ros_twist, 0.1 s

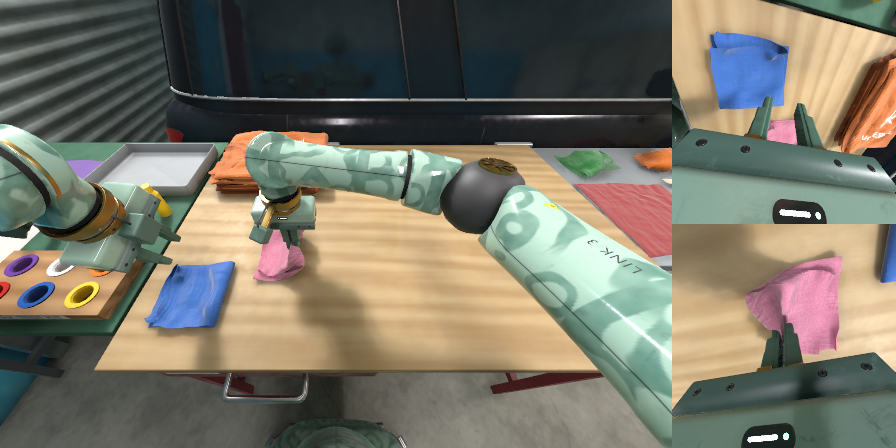R 491 95 851, 0 -1 -100, 0 100 -1, 4. L 421 292 933, 31 0 -95, 95 -9 31, 30. Base. Head 0 49. Camera 197 0 1251, 66 0 -75, 0 -100 0

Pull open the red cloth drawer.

right_twist: {linear: {x: 0.005, y: 0.022, z: 0.076}, angular: {x: 0.00, y: 0.00, z: 0.00}}
right_gripper: {position: 0.001}
left_twist: {linear: {x: 0.000, y: 0.000, z: 0.000}, angular: {x: 0.00, y: 0.00, z: 0.00}}
left_gripper: {position: 0.030}
cmd_vel: {linear: {x: 0.000, y: 0.000}, angular: {z: 0.00}}
head: {pan: 0.00, tilt: 0.00}
